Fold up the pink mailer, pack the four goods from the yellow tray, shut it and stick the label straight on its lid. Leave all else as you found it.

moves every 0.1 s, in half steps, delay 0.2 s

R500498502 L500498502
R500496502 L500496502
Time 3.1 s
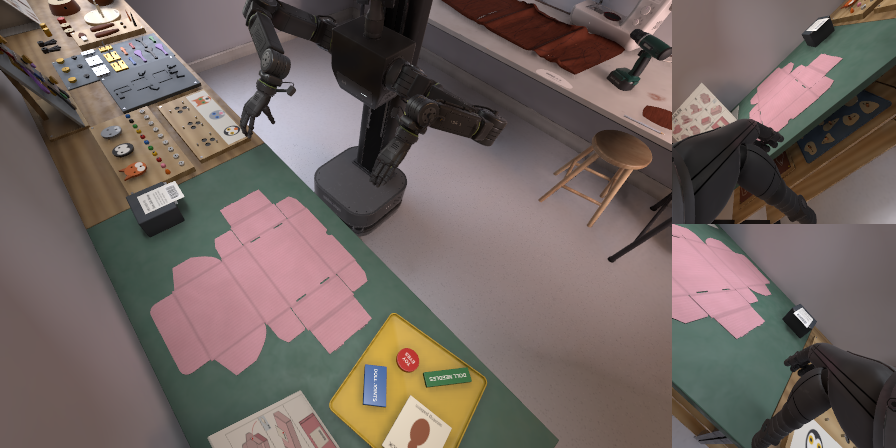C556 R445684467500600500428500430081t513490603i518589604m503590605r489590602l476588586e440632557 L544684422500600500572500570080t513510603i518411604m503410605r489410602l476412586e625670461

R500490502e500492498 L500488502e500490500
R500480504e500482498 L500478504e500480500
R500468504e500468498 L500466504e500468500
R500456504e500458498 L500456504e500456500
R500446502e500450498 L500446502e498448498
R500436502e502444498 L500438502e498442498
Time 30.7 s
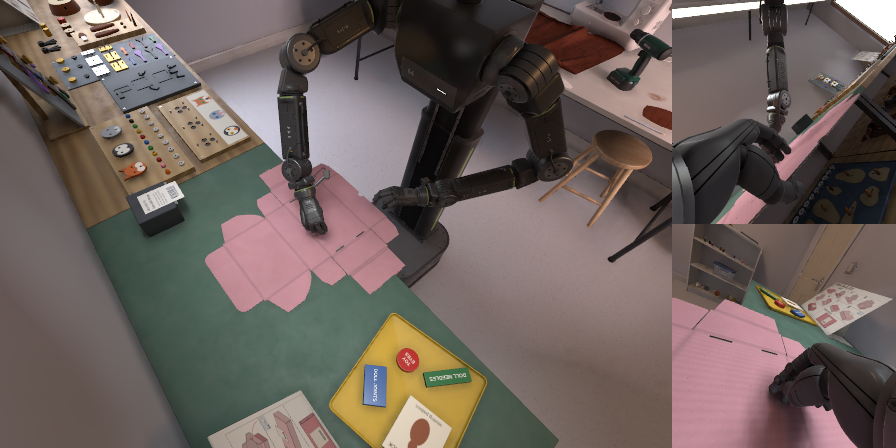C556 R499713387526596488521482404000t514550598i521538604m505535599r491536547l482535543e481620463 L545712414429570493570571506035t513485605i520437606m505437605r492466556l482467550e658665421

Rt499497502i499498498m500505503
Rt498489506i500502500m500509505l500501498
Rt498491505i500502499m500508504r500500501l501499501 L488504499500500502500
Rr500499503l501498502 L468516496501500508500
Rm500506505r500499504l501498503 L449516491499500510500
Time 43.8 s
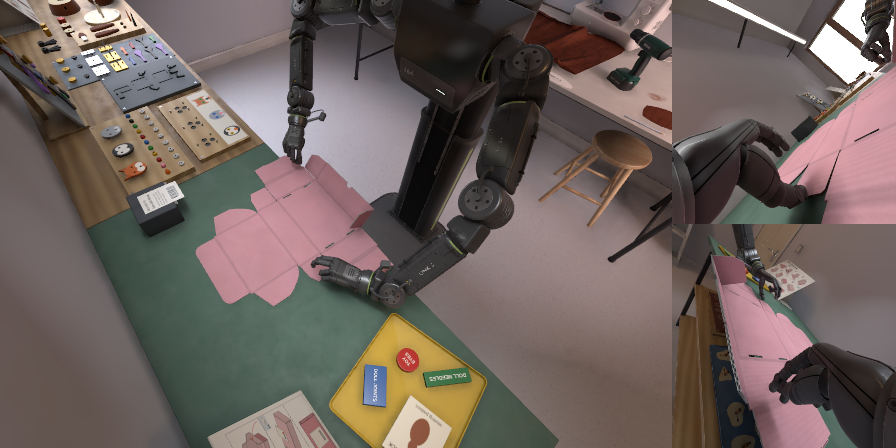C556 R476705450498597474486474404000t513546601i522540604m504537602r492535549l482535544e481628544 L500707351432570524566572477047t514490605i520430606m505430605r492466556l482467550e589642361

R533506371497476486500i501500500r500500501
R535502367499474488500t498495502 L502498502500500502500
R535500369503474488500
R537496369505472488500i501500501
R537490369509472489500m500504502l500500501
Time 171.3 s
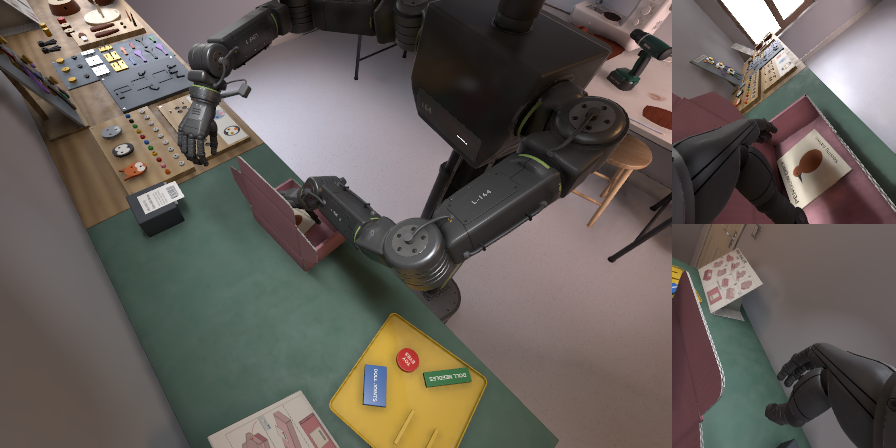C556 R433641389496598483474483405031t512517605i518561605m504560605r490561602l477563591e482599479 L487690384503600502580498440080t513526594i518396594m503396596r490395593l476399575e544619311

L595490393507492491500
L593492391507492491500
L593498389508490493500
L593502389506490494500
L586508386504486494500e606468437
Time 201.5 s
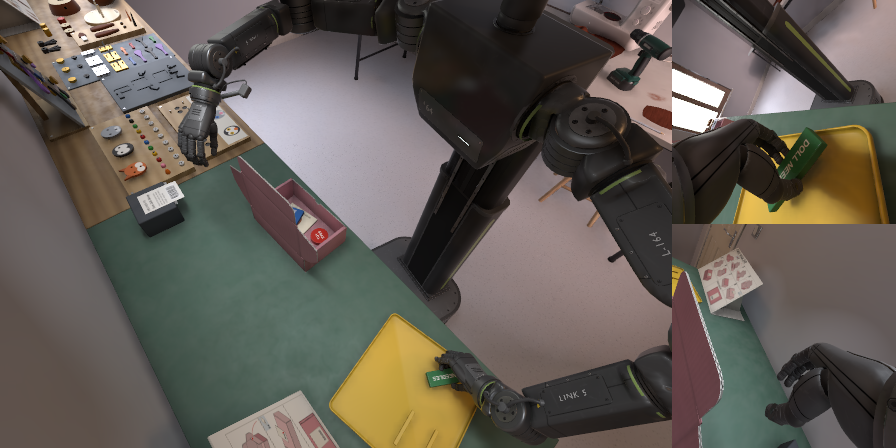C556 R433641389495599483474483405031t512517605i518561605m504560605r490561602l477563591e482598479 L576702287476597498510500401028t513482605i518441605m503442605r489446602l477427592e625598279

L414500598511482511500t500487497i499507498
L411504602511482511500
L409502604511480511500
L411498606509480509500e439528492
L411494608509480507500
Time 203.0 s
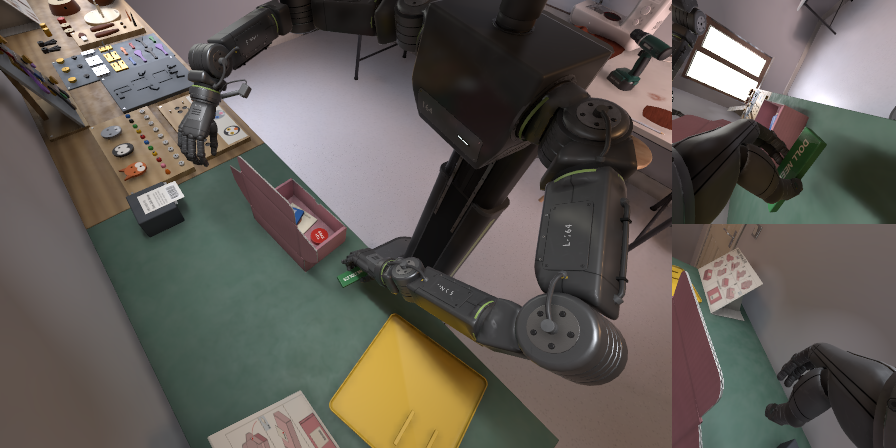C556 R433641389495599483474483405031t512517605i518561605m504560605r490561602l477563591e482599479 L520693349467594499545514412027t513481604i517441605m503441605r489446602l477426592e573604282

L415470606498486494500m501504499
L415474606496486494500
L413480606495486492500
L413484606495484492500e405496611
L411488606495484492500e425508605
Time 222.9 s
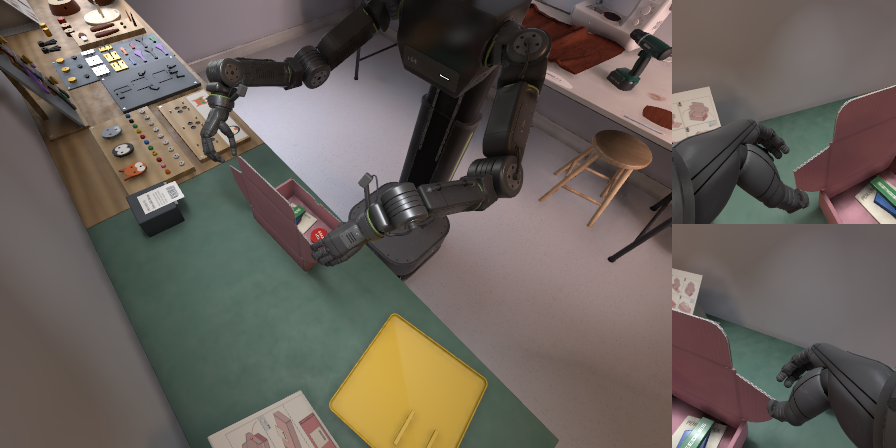C556 R435659409536585461427500431026t513520604i518559606m504559605r490559602l477561592e487645493 L499658343464585539573499568044t513493605i517438605m504436605r489436602l477433592e595639380

R502498502 Lt500499500m500501500l500502500
Lt500496499i500505499m500504499
Lt500496500i500501500m500502500
Lt500496500i500501500m500501500
Lt501493499i500502500m500501500
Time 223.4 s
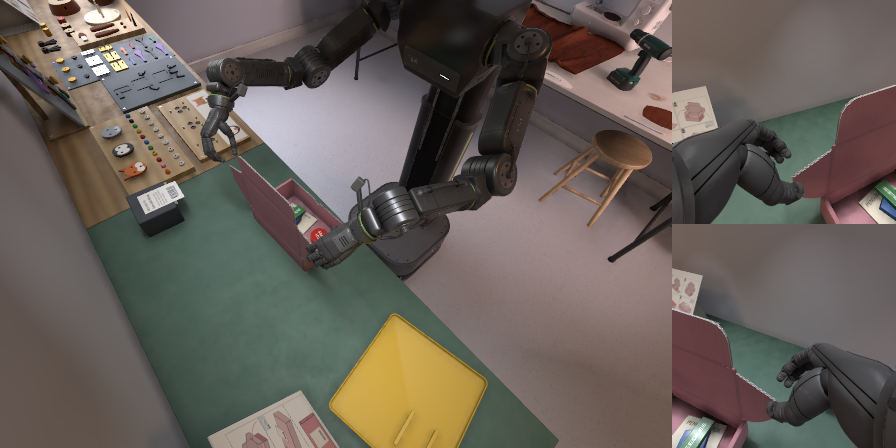C556 R435659409536585461427500431027t513520605i518559605m504559605r490559602l477561592e487645493 L498659343464585538573500569029t513484604i517443605m504441605r490440602l477439592e594639380

L500498502t500499500i500499500m499500500
Lt500499500
hold
hold
R508512497 L497510508m501500500
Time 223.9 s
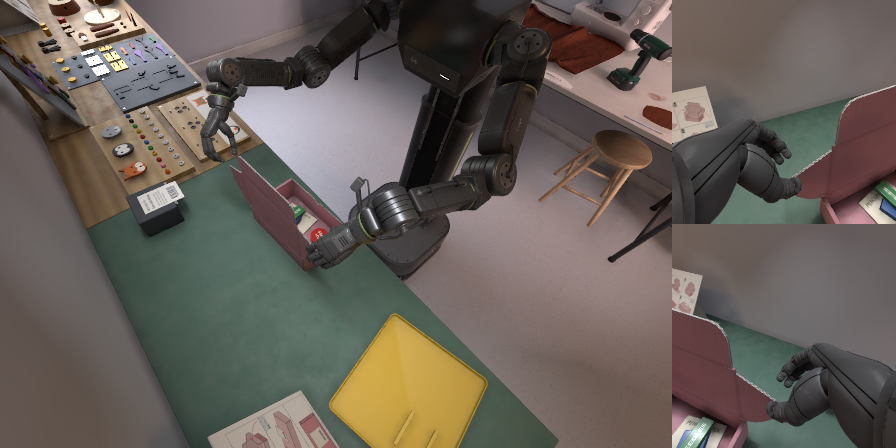C556 R435659409536585461427500431027t513520605i518559605m504559605r490559602l477561592e487645493 L498659343464585538573500569026t513480604i517442605m503441605r490441602l477439592e594639380

R513524491 L493522515500500502500
R519532487 L489532521
R519534487498500502500 L487536521498500502500
R521536487 L487536521
R519534487 L489534521498500502500
R513524491 L493524515
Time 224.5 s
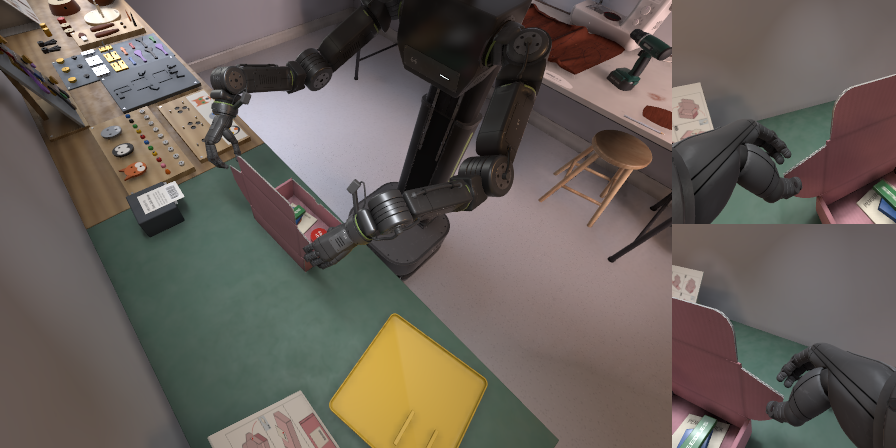C556 R438664407536585461427499431027t513520605i518559605m504559605r490559602l477561592e490648492 L496664346463585538573501569026t513480604i517442605m504441605r490441602l477439592e593642382

hold
L500504504
hold
hold
hold
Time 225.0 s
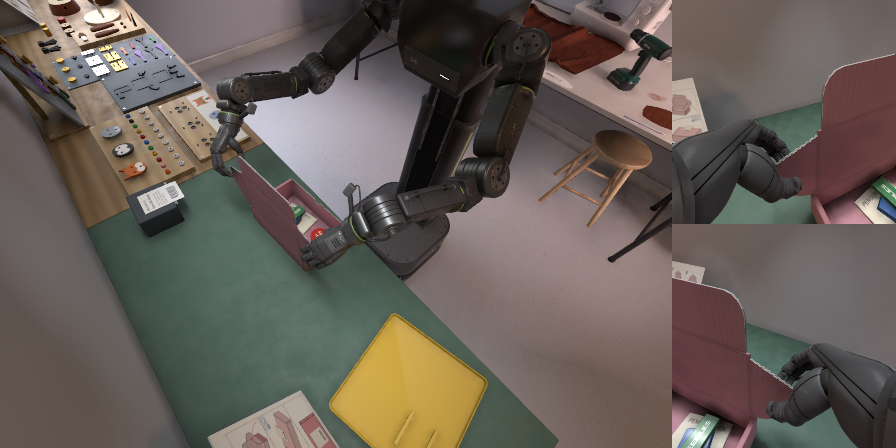C556 R440669405536585461427499431027t513520605i518559605m504559605r490559602l477561592e491649492 L494669348462585538573502569026t513480604i517442605m504441605r490441602l477439592e593644384

Rt500505500i500496500m500496500r500496500l499497500 Lt500495500i500505500m500504500r500505500l500505500
hold
Rt500505500i500496500m500496500r500496500l500496500 Li500505500m500504500r500505500l500505500
Rt500504500i500496500m500496500r500496500l500494500 Lt500496500i500505500m500504500r500505500l500505500
Rt500504500i500496500m500496500r500496500l500494500 Li500505500m500504500r500505500l500505500
Rt500504500i500496500m500496500r500496500l500494499 Lt500496500i500505500m500504500r500505500l500505500
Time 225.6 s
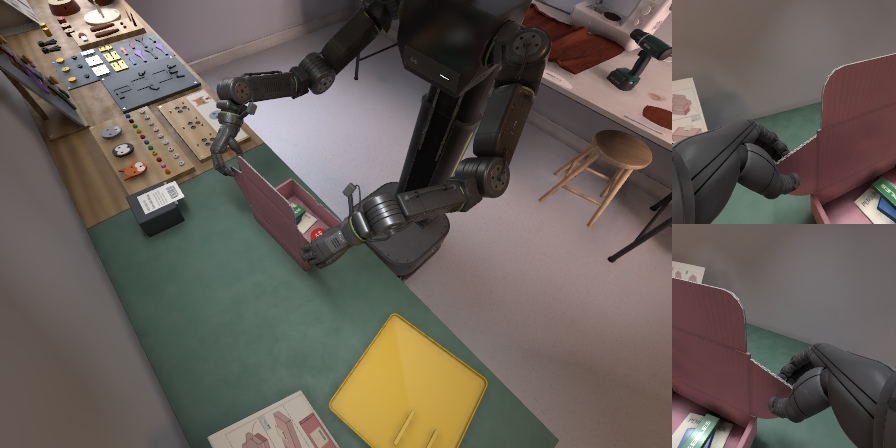C556 R440669405536585461427499431016t513525605i518554605m504555605r490554602l477557592e491649492 L494669348462585538573502569015t513475604i517447605m504446605r490447602l477445592e593644384

Rt500504500i500495500m500496500r500496500l500494499 Lt499496500i500506500m500505500r500505500l500506500
Rt500504500i500495500m499496500r500496500l500494500 Lt499496500i500506500m500505500r500505500l500506500
Rt500505500i500495500m499496500r500496500 Lt500496500i500506500m500505500r500506500l500506500
Rt499505500i500495500m500496500r500496500l500495500 Lt500495500i500500499m500505500r500505500
Rt499505500i500495500m500495500r500496500 Lt500495500i500499499m500505500
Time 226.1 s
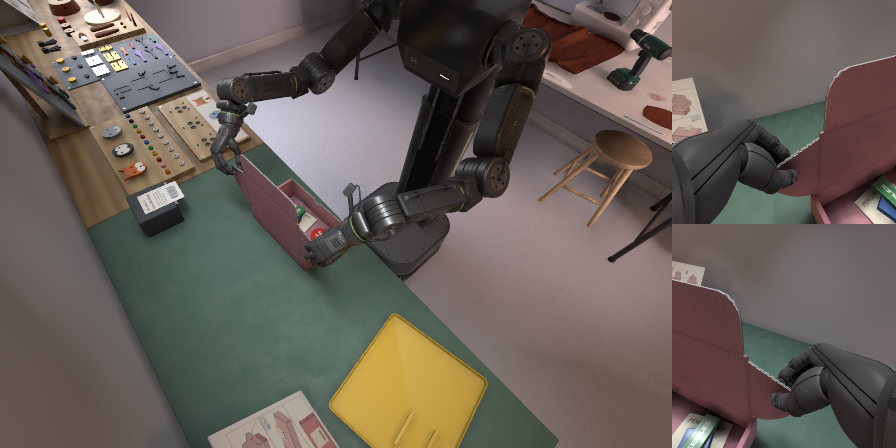C556 R440669405536585461427499431004t513532605i518547605m503548605r490548602l477547592e491649492 L494669348462585538573502569002t512469604i518455606m504453605r489455602l476454592e593644384

Rt500500499i500499500r500496500 Lt500496498i500505498m500500499l500504500
Rt500505499i499497499m500500499r500494500l500497500 Lt501488495i499510498m500501498r501503499
Rt501514495i499493497m500499499 Lt502481491i499513496m500503497r501504498
Rt502522491i499490496m501497498r500498499 Lt503480491m500504498
Rt502524489i499489495m501496498r501496498 Li499513494l501501500
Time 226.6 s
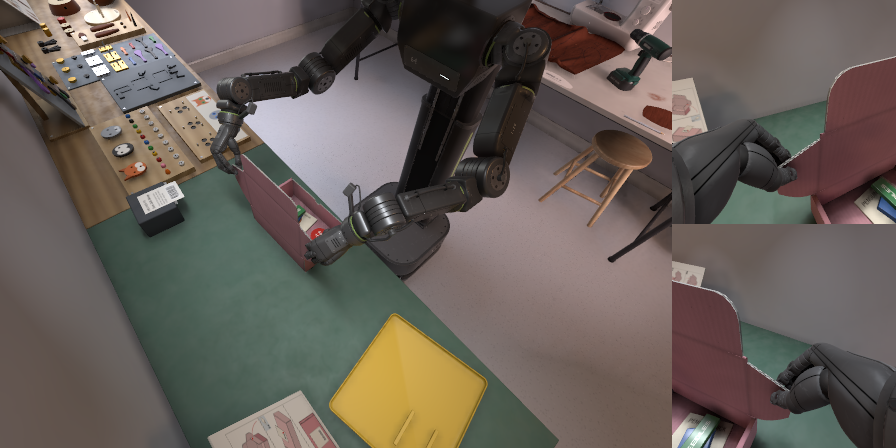C556 R440668405536585461427499431000t513533605i517545606m503545605r489543603l477542592e491649492 L494669348462585538573502569000t512467604i517457606m504456604r490457603l476459592e593644384

R506500504500510500500i499488495m500496498l500499500 L504498506500492500500i499513495
R511498509500524500500t502522490r501496498 L509498511500476500500
R515498513500538500500 L511498515500462500500
R519498513500546500500e522538523 L511498519500454500500
R521500513500548498500e520534523 L512496523500452500500
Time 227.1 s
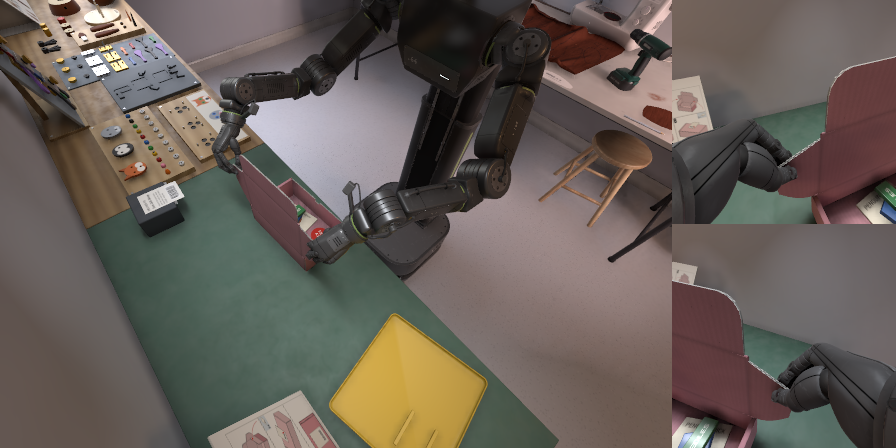C556 R441668406531585457421499439000t513534605i517544606m503545604r489544603l477541592e493653494 L495669348459585533565502576000t513468604i520458605m504456604r490457603l477460592e595646384

R523500510498550498500e523532516 L512498525500452500500
R527500510498550500500e525528512 L512498527500450502500
R531500510496550500500e523526510 L510498529500450504500
R533500508496548500500e526524506 L508500534500450506500
R535502508494548502500e522520503 L507500538498452506500
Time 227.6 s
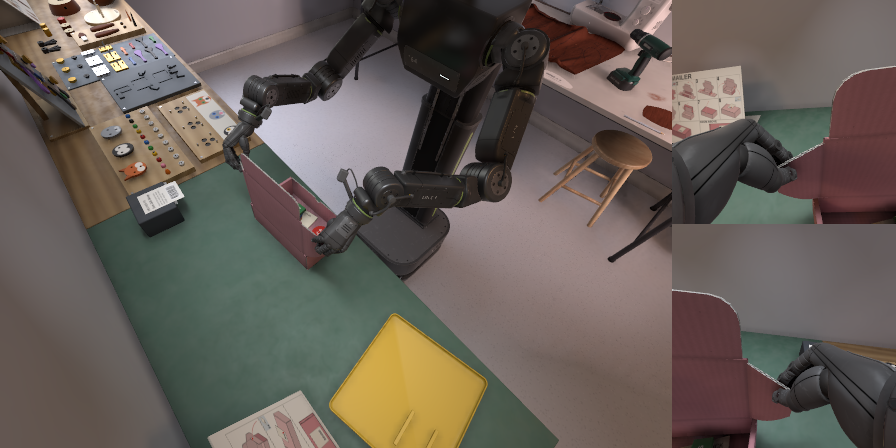C556 R444668408514585449404498471000t512534605i517545606m503545605r489545603l477541592e498660498 L497669352450585517535502594000t512468604i520459605m504456604r490455603l477460592e598653388

R540504503492548503500e524520498 L505502542496452506500
R548504501490548505500e522516499 L503504550495452508500
R556508496488546507500e526518496 L500506558493454511500t503479491i496511495m500502499r501505497
R562512492489540511500t502520491i499485494 L492510567491460515500e467548576
R564518494483528515500 L492516567485470519500i496514494r500502499e477562598
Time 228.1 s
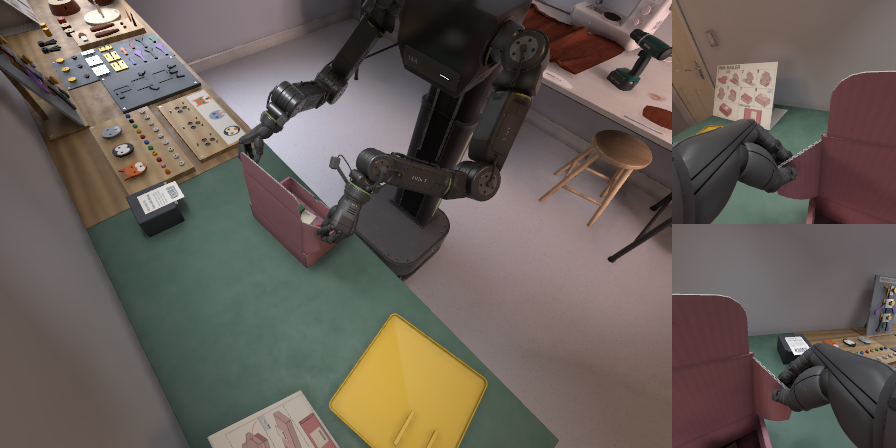C556 R452669409493582443400495505000t514536604i517547607m503545604r490541601l477541592e503664499 L499669359443582496501505600000t513467604i520457606m504457604r490458602l477460592e595660396

R562526498480514523500t500518492 L498526564478484524500e504564592
R559534506476502532500 L508534558470496526500t501482492i497518492m500501500r500499501
R551542513476494538500t497517492m501498499 L517538551464506527500t498482492m500502499
R545548519479490540500 L521544545460510525500
R540554521479490542500t494516492 L525550540457510523500
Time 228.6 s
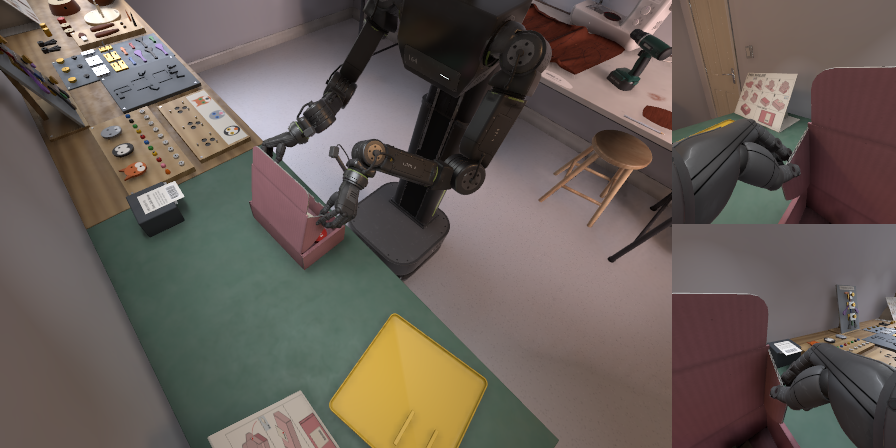C556 R462673410471569434404479520000t517537604i514551607m503544604r490540601l477541592e512672505 L500673370432569475486520597000t518467604i520453607m504458604r490459601l477460592e598672411

R534558524479492540500 L526556532459508523500
R524562526478496538500t492515493i503479492 L528558524464504525500t495482492r500501500
R517552521482496529500 L523550516471502520500
R511534511487496519500t490513494i500479492m500498499 L513534511483502513500
Rt487515492i495482493
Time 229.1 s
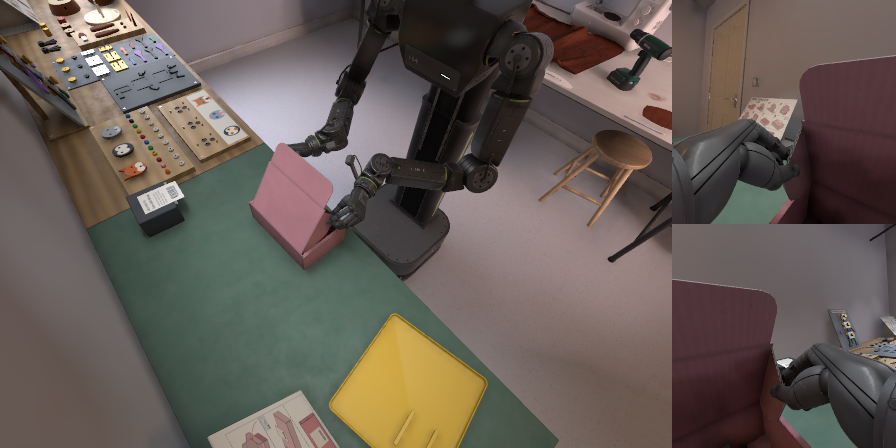C556 R467683416455548424413456523000t520536604i521551607m504542603r490540601l477541592e521678517 L506682374422547460481544588000t518467604i520452607m504459603r490460602l477460592e611677418

hold
Lt494483493
Rt491515493i500481493m500497499 L496502506500504498500
Rt492513494i501482493m500498499 Lt495487495i497515495
Rt492510496i501484495r500501501 Lt499495498i499505498
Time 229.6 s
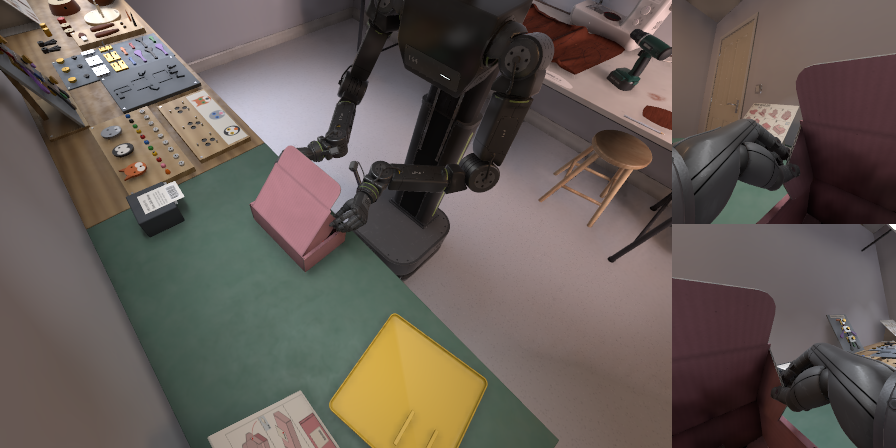C556 R468684416454544422415453524000t516536604i516550607m504543603r490540601l477541592e522678518 L507684375420543458480546586000t518467604i520452607m504459603r490460601l477460592e612678419

Rt493509496i500486495m500500501 Lt501500500i500499500m500499500r500499500
R504500498502498500500t493508497i499487496m500502501 Lt500501500i501498500m500498500r500498500l500498500
Rt493507497i499488496 Lt499501499i501495500m500497500r500497500l500497500
Rt493506497 Lt498502499i501497500m500497500r500497500l500496500
Rt493506498m500501501 Lt497505500i501492500m500494501r500492500l500494500
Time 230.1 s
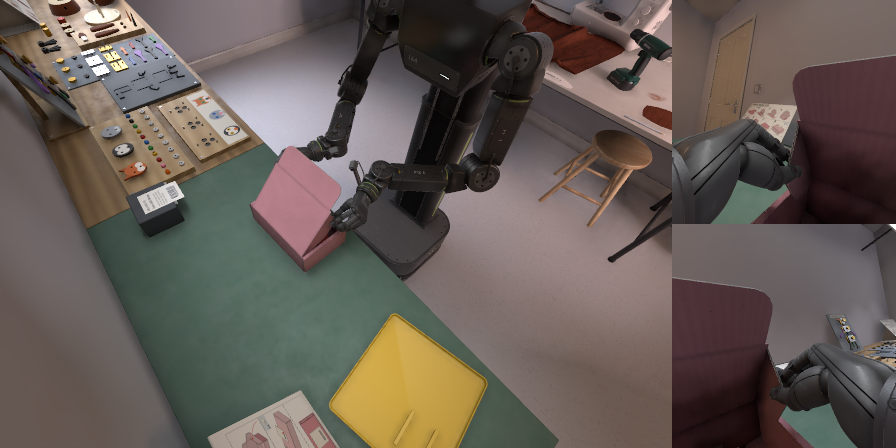C556 R468685416454544423415454524000t516535604i519550607m504543604r490541602l477541592e522678518 L507684375420544459481546587003t519470605i519450607m504458603r490458601l477459592e612678419

Rt494506498i499489497 Lt495512500i500492497m500487502r500489500l500482500
Lt494513500i500487495m500487502l500484500
R502502498t494506498 Lt496506500i499486494r499490501
Li498488496m500495501r499493501l500495499
Li498498500
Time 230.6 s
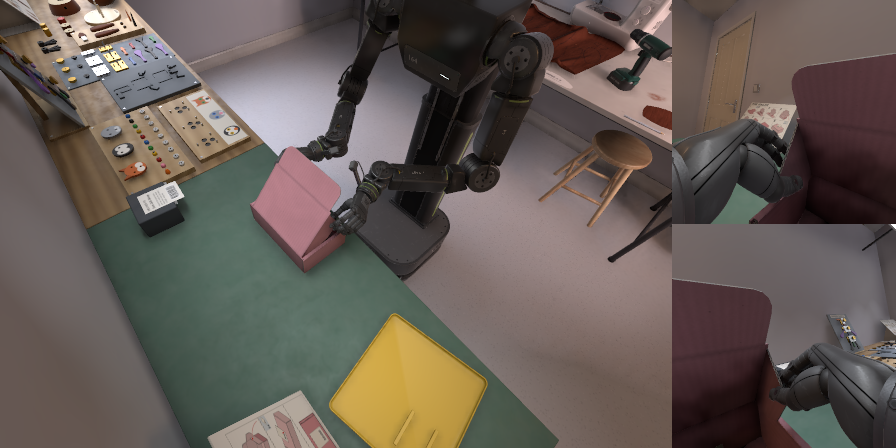C556 R468684416455544422415454524000t517534605i518550607m504544605r490541602l477541592e522678518 L506685375420544460482546587029t513482604i519437603m504443605r490446602l477441592e612678419

R502502500 L502498502t500499500i499506502l500499500
L514494505i500509503
Ri499490497 L529486508e526500494
L545480513e542500493
L553474516
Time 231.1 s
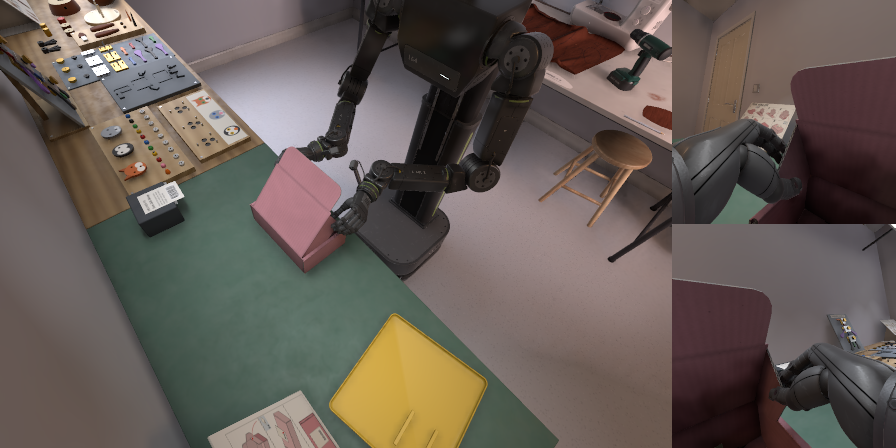C556 R468684416455544422415454524000t517534605i518550607m504544605r490541602l477541592e522678518 L507684376420544460482546587028t513481604i517439605m503441605r489441602l477439592e613678419

L554466526498504496500
L546454533495510492500
L525448542493520484500
L505448548489528479500
L491446551486532475500e511480455
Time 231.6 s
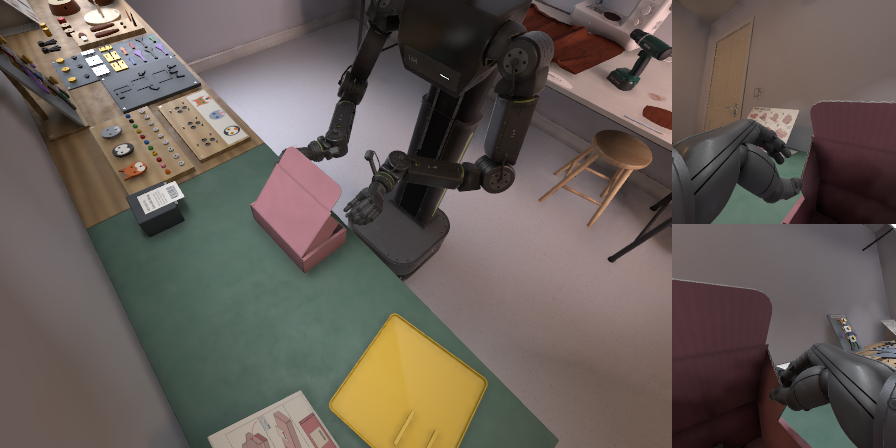C556 R468684416455544422415454523000t516534605i517550607m504544605r490541602l477541592e522678518 L517676382420547463488549587027t513481604i517441605m503441605r489441602l477439592e625677418

L488444553486534473500
L488444553484536471500
L485444551484536473500
L483442545484536473500
L479442540484536473500
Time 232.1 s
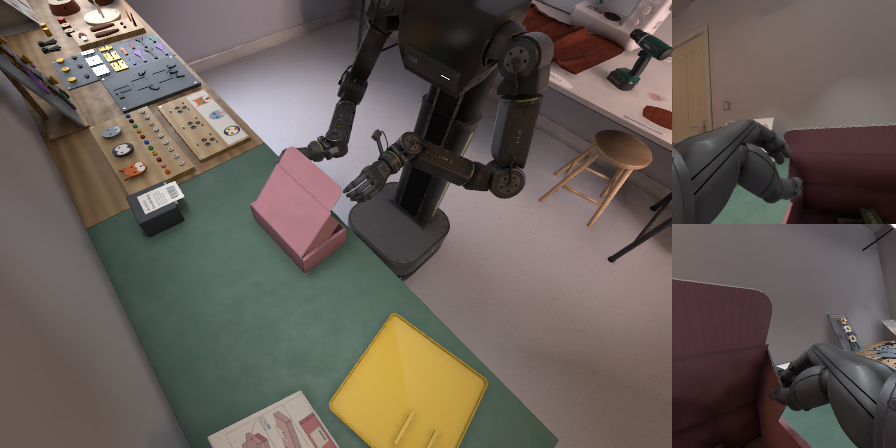C556 R468684416455544422415454523000t516534605i517550607m504544605r490541602l477541592e522678518 L515665393423560476519556580027t513481604i517441605m503441605r489441602l477439592e625673408

L472442528484536471500
L467444518484534471500e451446429
L462446509486532469500
L462452503486530469500
L472466500490520477500
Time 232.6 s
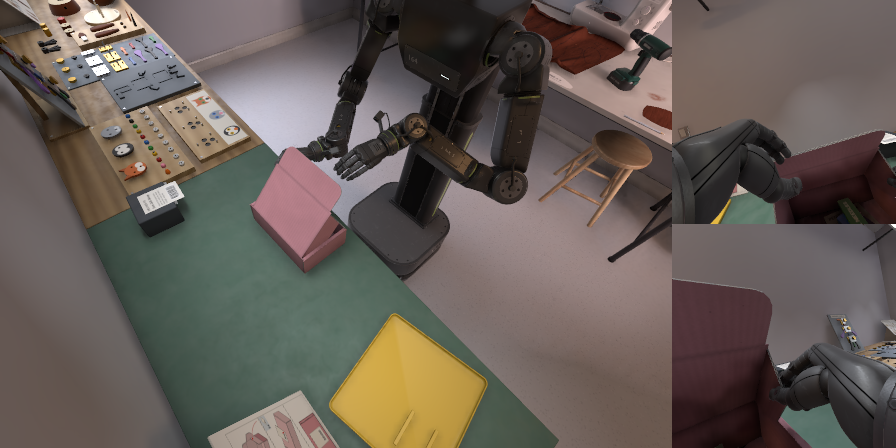C556 R468684416455544422415454523000t516534605i517550607m504544605r490541602l477541592e522678518 L509654399433573487549557565027t513481604i517441605m503441605r489441602l477439592e617664395

hold
hold
L502496500500502500500
L502498500
hold
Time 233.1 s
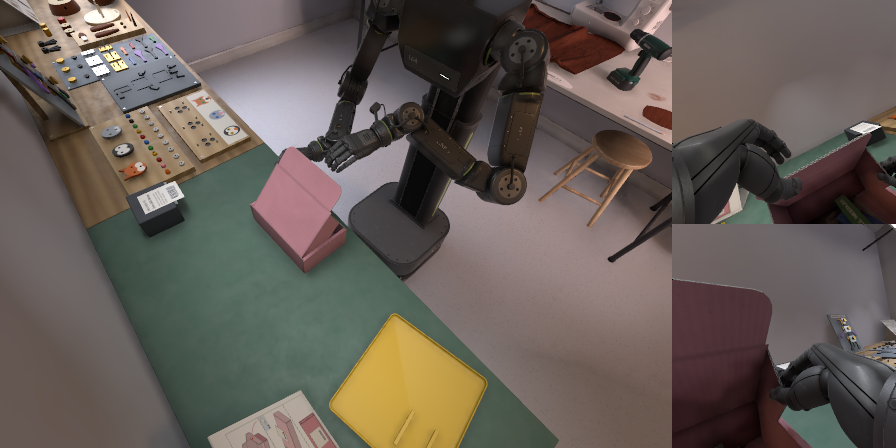C556 R468684416455544422415454523000t516534605i517550607m504544605r490541602l477541592e522678518 L506650398440579489561554558027t513480604i517441605m503441605r489441602l477439592e611658389

hold
L493510492
L485522483
L478532475500502498500
L476534474
L476534472
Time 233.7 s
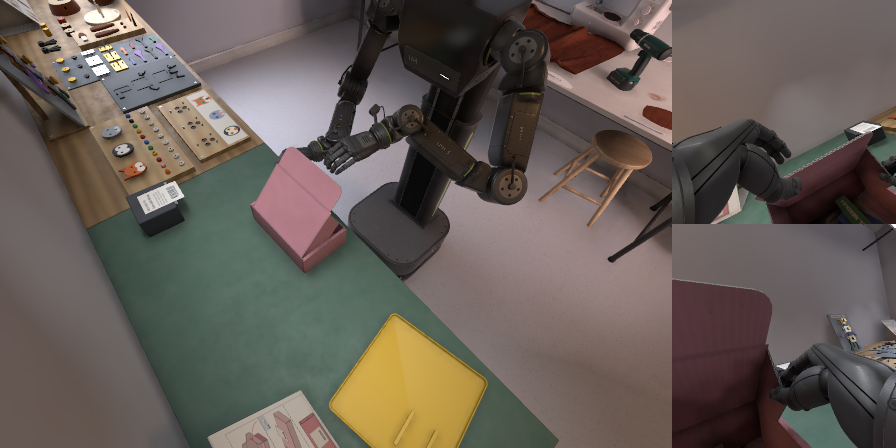C556 R468684416455544422415454523000t516534605i517550607m504544605r490541602l477541592e522678518 L504653397439579490561554558027t513480604i517441605m503441605r489441602l477439592e612658390

L478532473500502500500
L485522481
hold
hold
hold
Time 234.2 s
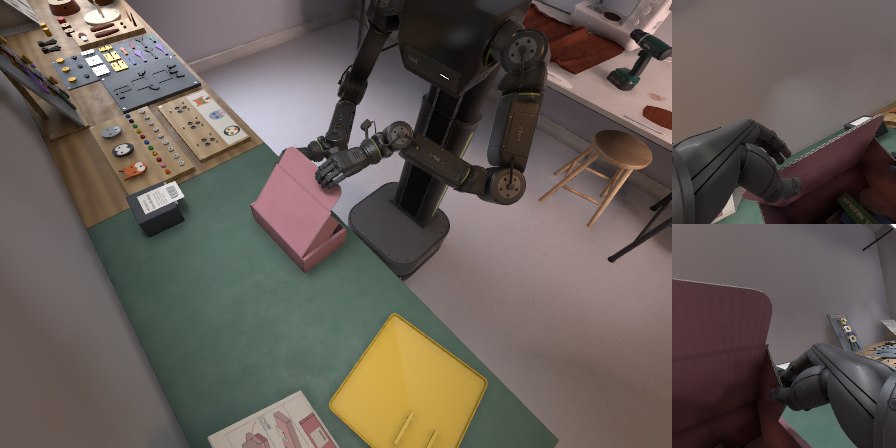C556 R468684416455544422415454523000t516534605i517550607m504544605r490541602l477541592e522678518 L500659391440579491562554557027t513480604i517441605m503441605r489441602l477439592e611658390

hold
Rt497503499i500495499 Lt500496500i500505500m500505500r500505500l500505500
Rt499500500i500499500
Rt500499500i500501500m500501500r500501500l500501500 Lt500496500i500506500m500505500r500506500l500505500
Rt499498500i500501500m500502500r500502500l500502500 Lt500496500i500506500m500505500r500506500l500505500
Rt499497500i500504500m500503500r500503500l500503500 Li500506500m500505500r500505500l500505500
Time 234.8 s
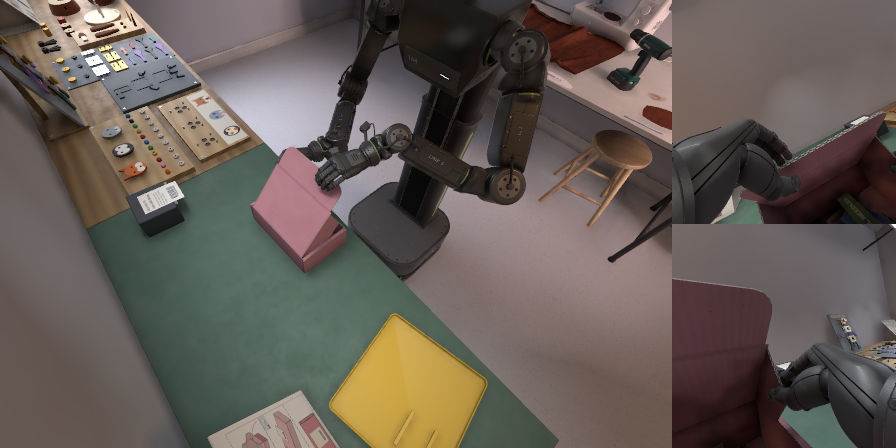C556 R468685416455544422415454523001t517534605i517551608m504544605r490541602l477541592e522678518 L499659391440579491562554557018t513477604i517446605m503446605r489446602l477444592e611659390

Rt499497500i500504499m500504500r500504500l500504500 Lt500496500i500506500m500505500r500506500l500505500
Rt498492499i500509498m500509500r500510500l499512500 Lt500496500i500506500m500505500r500506500l500506500
Rt497488499i500513497m500513500r500514500l500514500 Lt500496500i500506500m500505500r500500499l500506500
Rt497486499m500515500r500516500l500518500 Lt500496500i500506499m500506499r500499499l500506500
Rt498490500i500506500m500509501r500512500 Lt500496500i500502499m500501499
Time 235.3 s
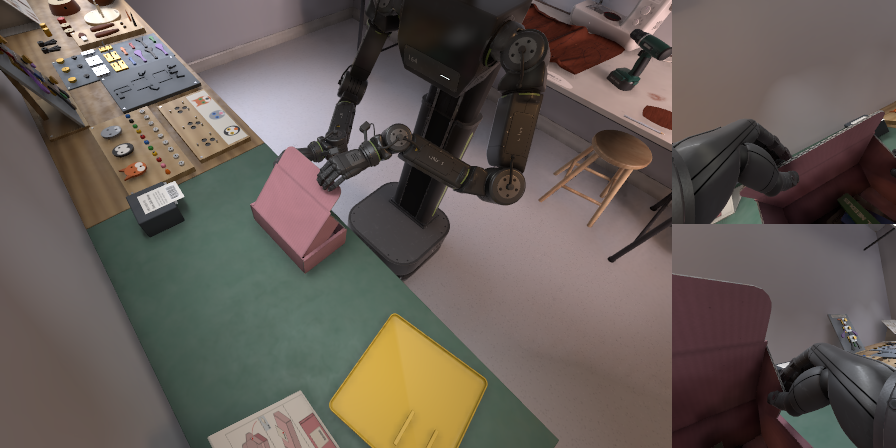C556 R468685416455544422414454523013t516528605i517556606m504551605r490549602l476550592e522678518 L499659391440579491562554557006t513472604i518453606m503452606r489453603l477451592e611658390

Ri501501500l500508500 Lt500496500
Rt499498500m500501500 Lt500496499i500504499m500502499l500504500
Ri500499500 Lt501488495i499510497m500506498r501501500
Lt502481491i499515494m500508497r501502499l501503499
R503494508 Lt502478490l502503499
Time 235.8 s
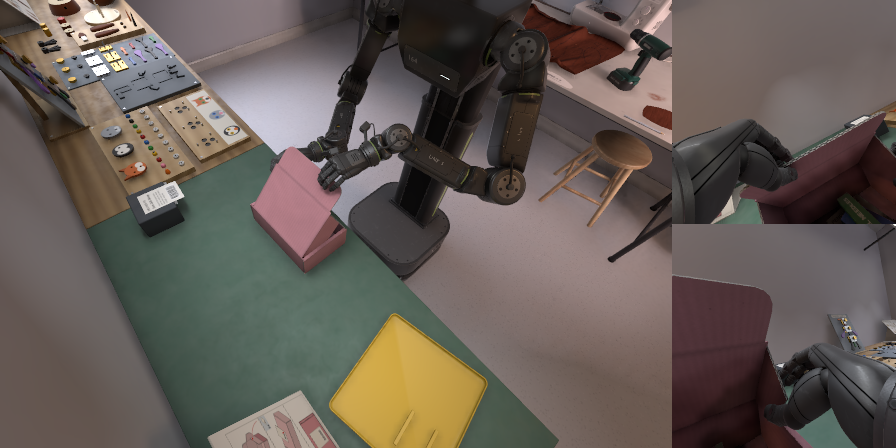C556 R468685416455544422414453523035t513516604i518564605m504563605r490563602l477565592e522678518 L499659391440579491562554557001t513469605i518456606m503454605r489451602l476456593e611658390

R507490520 Lt503477490i500514494m501506497r500502499
R514482535 Lr500501500
R521476547
R518472557 L509512509496500506500l501502499
R509474568 L524534522485498519500e540534531
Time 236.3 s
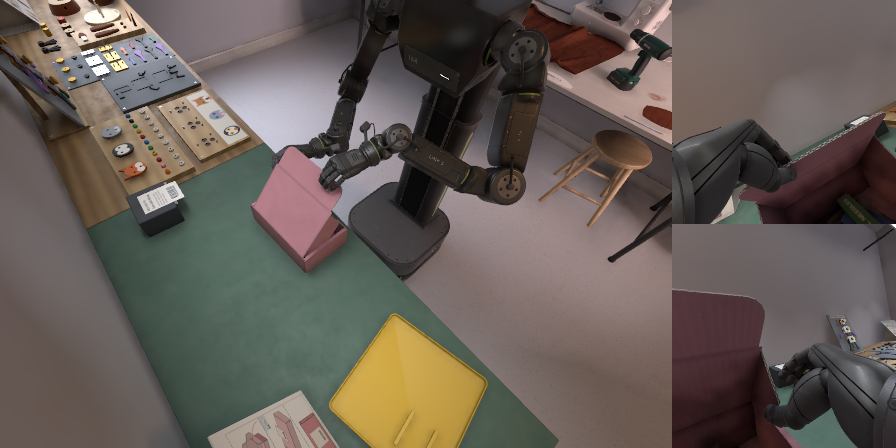C556 R470683420455544422414454523035t513516604i517564605m504563605r490563602l477566592e523679523 L499659391440579491562554557000t513468604i516458605m504456605r490454601l476458592e611658390

R496478566500496500500 L536558536476498528500
R490486553502488500500 L543574541470500534500
R488494533504486500500 L541582539468500536500
L538586535466500536500e564570618
R502500502504488502500 L532586530468500534500e550558613
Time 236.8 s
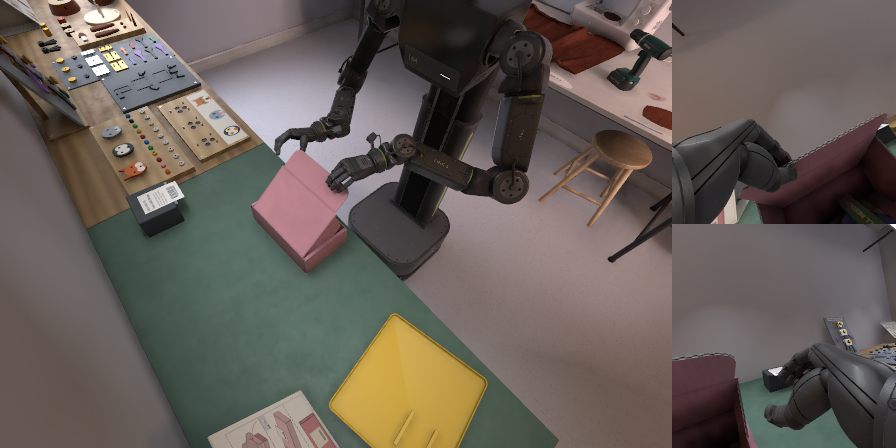C556 R470679432459545421413454518035t513516604i517564605m504563605r490563602l477566592e520677536 L505669396426564479550573547000t513468604i516458605m504456605r490454601l476458592e623669401

R515498491506478502500 L526580526474500528500
R525498482510466503500 L513546515487500513500e512524561
R531500480514460503500 L496492498506500494500e495510522
R533500480514456503500 L481444485521500479500
R535502480516456505500 L470420476530502470500
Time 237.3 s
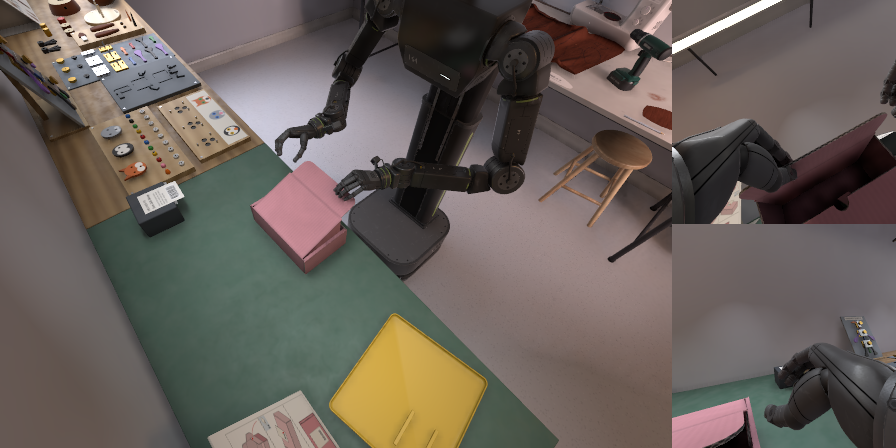C556 R473679430472550418412452500035t513516604i517564605m504563605r490563602l477566592e515673540 L509680400418549470538585536000t513468604i516458605m504456605r490454601l476457592e629677418

R537500477515456507500 L466416472534502464500
R541504477515456509500 L462422467535502462500i500513494m500505498
R541504477515456509500 L462430469533502462500
R540506475513456511500 L468442474528502468500
R542508475511456515500 L479458483519502479500
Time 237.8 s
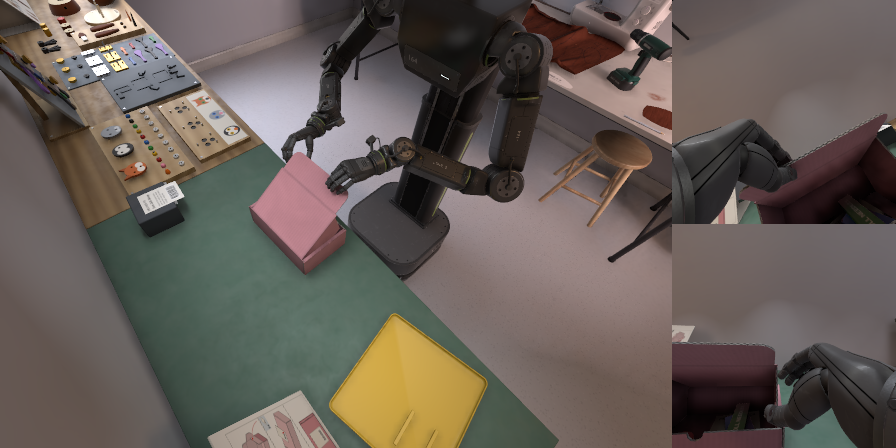C556 R480680426493557418419449471035t513516604i517564605m504563605r490563602l477566592e506668543 L503666394431570482554567551000t513468604i516458605m504456605r490454601l476458592e620670402

R542512473509456517500 L489476493511502489500
R542516473505458522500
R540522471502460524500
R536526469496460526500
R532530470490462527500
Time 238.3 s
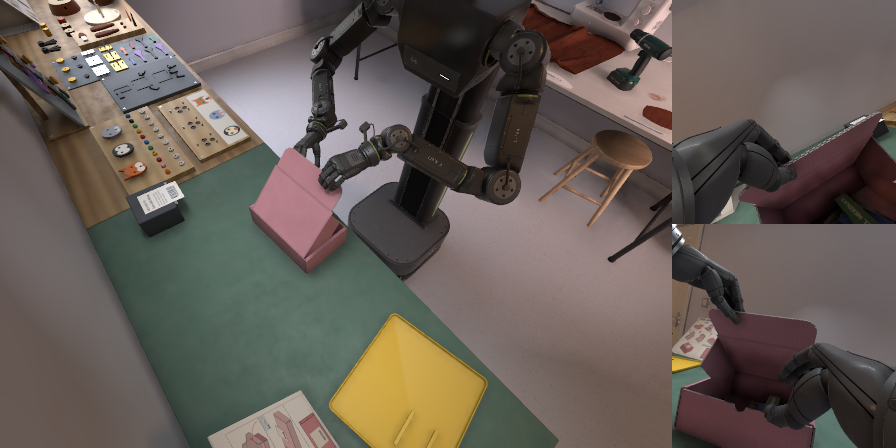C556 R490683419512563423441442443035t513516604i517564605m504563605r490563602l477566592e498662541 L499659391440579491562554557000t513468604i517458605m504456605r490454601l476458592e611662393

R530532472486464527500
R528536474482466525500
R526538476482468523500e587560450
R524536476481472519500e576550443
R520530473489478513500e546530445
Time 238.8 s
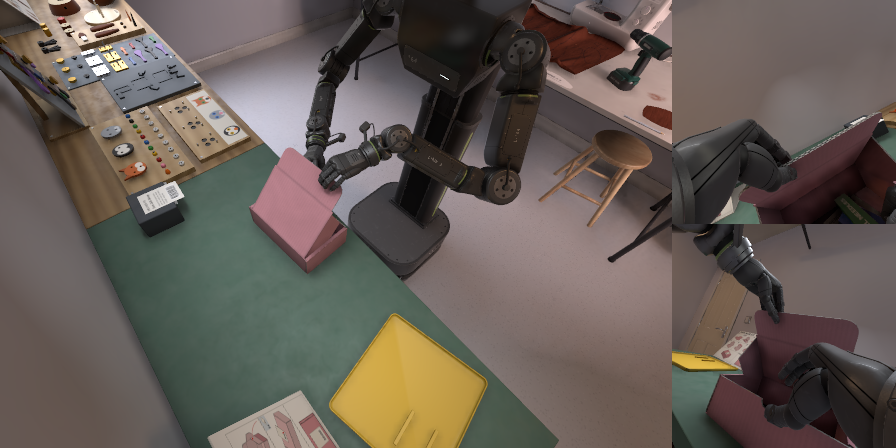C556 R496690413520558421469427438035t513516604i517564605m504563605r490563602l477566592e509672533 L499659391440579491562554557000t513468604i517458605m504456605r490454601l476458592e611662393

R510520463498486504500e505506450 Lt502478489l499502499
R501510454510494497500
R493502450520498493500
R491504453525500490500
R491514462527502490500
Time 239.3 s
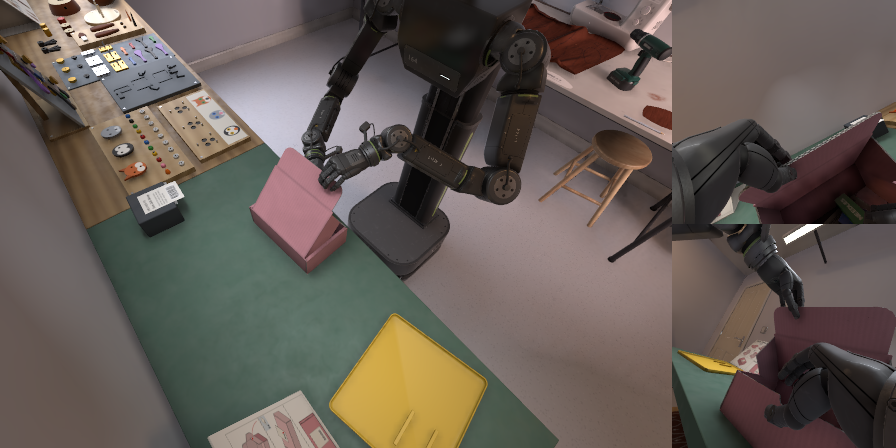C556 R498694405527559424478427436035t513516604i517564605m504563605r490563602l477566592e510673523 L499659391439579491562554557000t513468604i517458605m504457605r490454601l476459592e611662393

R494522474524502492500
R497526486520502495500
R502526494514500497500
R504526500510500497500
R506522502
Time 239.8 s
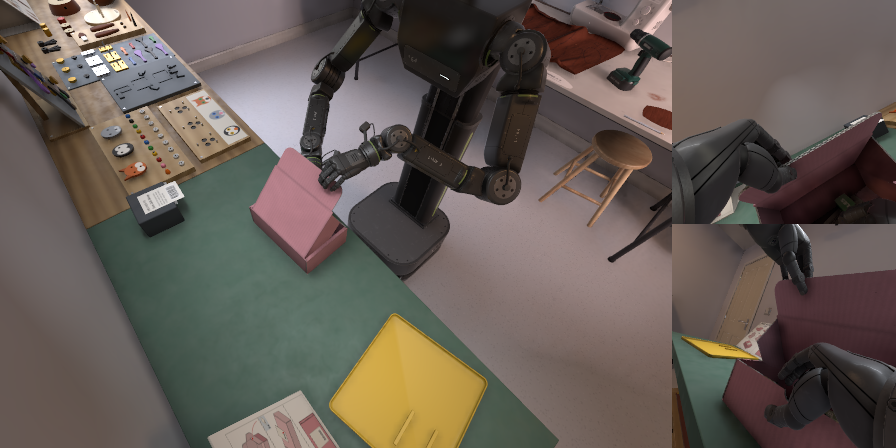C556 R497699399530569434474439425035t513516604i517564605m504563605r490563602l477566592e499666517 L499659391439579491562554557000t513468604i517458605m504457605r490454601l476459592e611662393

hold
R504506502
hold
hold
hold
